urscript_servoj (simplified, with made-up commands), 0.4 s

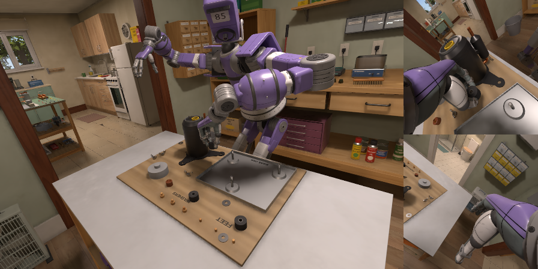R joints 125 68 -61 115 94 -88 24, 458 -238 352, 0 0 -100, 91 42 0, 96, tips 15 -12 123, 21 106 124, 4 106 125, -13 107 122. L joints 82 84 -64 114 114 -60 -59, 394 283 99, 0 0 -100, -22 98 0, 22, tips 15 -29 124, 24 -67 125, 6 -66 124, -10 -43 56. Torso joints 414. Base. Camera 725 910 454, -39 -83 -40, -88 47 -13
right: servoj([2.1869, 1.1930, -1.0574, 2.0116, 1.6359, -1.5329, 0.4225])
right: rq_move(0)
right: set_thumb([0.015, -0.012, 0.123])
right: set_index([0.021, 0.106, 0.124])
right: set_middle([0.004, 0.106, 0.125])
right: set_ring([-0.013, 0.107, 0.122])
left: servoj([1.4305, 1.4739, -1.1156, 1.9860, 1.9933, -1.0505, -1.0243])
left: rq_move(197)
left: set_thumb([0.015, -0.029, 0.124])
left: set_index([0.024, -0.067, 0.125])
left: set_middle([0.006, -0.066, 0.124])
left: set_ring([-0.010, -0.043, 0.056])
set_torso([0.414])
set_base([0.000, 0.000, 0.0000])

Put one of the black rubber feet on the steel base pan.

right: servoj([2.1867, 1.1911, -1.0584, 2.0099, 1.6340, -1.5333, 0.4220])
left: servoj([1.3457, 1.6712, -1.1538, 2.0701, 2.1404, -1.0459, -1.3297])
left: rq_move(236)
left: set_thumb([0.016, -0.044, 0.120])
left: set_index([0.022, -0.058, 0.123])
left: set_middle([0.006, -0.061, 0.123])
